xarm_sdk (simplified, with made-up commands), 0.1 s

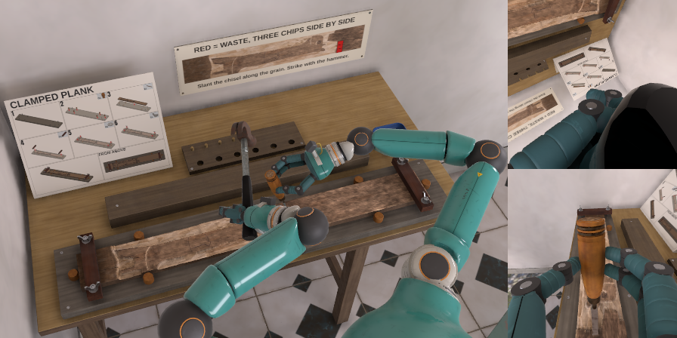R 522 -246 201, 52 77 -37, 83 -55 1, 24, tips 0 -20 145, 12 21 146, -12 20 146. L 503 -30 330, 86 2 -50, 31 76 57, 0, tips 0 2 139, 12 34 63, -12 32 61. Base. Camera -6 528 1376, 40 -50 -77, -78 -62 0
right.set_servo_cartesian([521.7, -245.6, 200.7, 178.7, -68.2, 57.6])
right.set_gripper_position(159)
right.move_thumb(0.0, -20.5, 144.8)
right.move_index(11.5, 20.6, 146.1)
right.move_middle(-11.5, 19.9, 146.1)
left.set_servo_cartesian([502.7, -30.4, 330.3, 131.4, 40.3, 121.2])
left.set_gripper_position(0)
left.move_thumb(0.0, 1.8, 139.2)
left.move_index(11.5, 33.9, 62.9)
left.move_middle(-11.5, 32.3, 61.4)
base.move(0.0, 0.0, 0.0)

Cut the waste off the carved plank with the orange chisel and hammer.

right.set_servo_cartesian([522.9, -247.0, 200.1, 178.2, -68.4, 58.1])
right.set_gripper_position(58)
right.move_thumb(0.0, 7.8, 131.7)
right.move_index(11.5, -1.9, 136.5)
right.move_middle(-11.5, -4.6, 135.6)
left.set_servo_cartesian([508.2, -26.9, 353.6, 131.3, 45.4, 122.1])
left.move_thumb(0.0, -2.3, 137.5)
left.move_index(11.5, 9.8, 23.2)
left.move_middle(-11.5, -11.2, 18.4)
